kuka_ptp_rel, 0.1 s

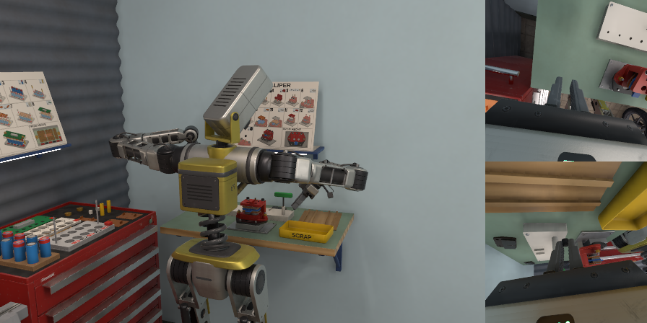R joints 72 43 -80 82 -63 78 -82, 454 -130 72, -26 59 -77, -91 -41 0, 11. L joints 103 78 -88 141 -83 94 -115, 301 262 182, 14 0 -99, 4 -100 0, 17. Torso joints 473. Base. Camera -1371 -723 651, 89 41 -20, 41 -91 -1

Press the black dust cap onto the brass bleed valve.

R: PTP_REL {A1 -0.28, A2 1.97, A3 0.74, A4 5.12, A5 0.95, A6 -1.00, A7 2.36}
R: GRIP(0.0)
L: PTP_REL {A1 0.02, A2 -0.08, A3 0.01, A4 0.00, A5 0.02, A6 0.02, A7 0.08}
